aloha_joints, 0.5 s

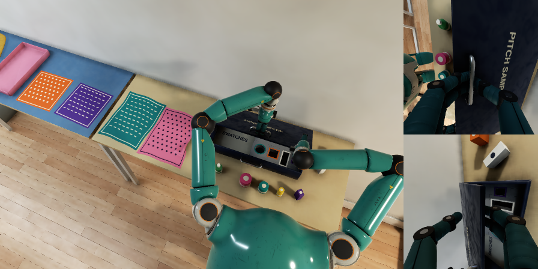R joints 135 57 -80 130 -108 95 108, 488 -75 212, 67 -7 -74, -74 8 -67, 30, tips 0 -24 145, 12 23 146, -12 23 146. L joints 132 51 -82 78 -61 105 51, 515 102 217, -21 2 -98, 97 -11 -21, 0, tips 0 9 144, 12 -5 144, -12 -5 144. Torso joints 381. Base. Camera -173 132 1329, 47 17 -87, 27 -96 -4
[2.304, 0.895, -1.428, 1.356, -1.072, 1.826, 0.894, 0.00, 0.000, 0.009, 0.144, 0.012, -0.005, 0.144, -0.012, -0.005, 0.144, 2.348, 1.003, -1.399, 2.275, -1.881, 1.655, 1.887, 0.24, 0.000, -0.024, 0.145, 0.012, 0.023, 0.146, -0.012, 0.023, 0.146, 0.381, 0.000, 0.000, 0.000]

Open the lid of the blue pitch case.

[2.348, 0.879, -1.446, 1.299, -1.049, 1.857, 0.868, 0.25, 0.000, 0.025, 0.146, 0.012, -0.023, 0.146, -0.012, -0.023, 0.146, 2.348, 1.003, -1.399, 2.278, -1.882, 1.656, 1.889, 0.23, 0.000, -0.024, 0.145, 0.012, 0.022, 0.146, -0.012, 0.022, 0.146, 0.381, 0.000, 0.000, 0.000]
